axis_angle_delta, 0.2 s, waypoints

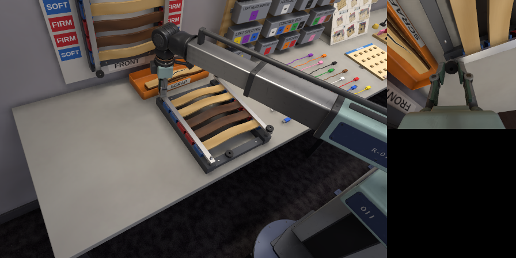R 356 -779 846, 0 0 -100, 32 95 0, 28. Base. Camera 726 -148 1517, -43 -47 -77, -84 53 14

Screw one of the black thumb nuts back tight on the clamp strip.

rotation: 0.00 0.00 -1.00 37.5; gripper: 0.0
base: 0.0 0.0 0.0
